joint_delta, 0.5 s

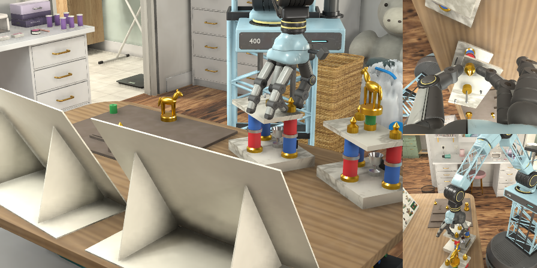R joints 5 36 13 97 -10 48 56, 754 49 170, 0 0 -100, 72 -70 0, 28, tips 0 -27 176, 30 107 170, 0 24 177, -30 106 170. Torso joints 506. Camera 2351 1 659, -94 -10 -34, -10 99 -2

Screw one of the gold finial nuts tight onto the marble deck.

R592520630501395516067492t500504500i500518487m500496501r500518487
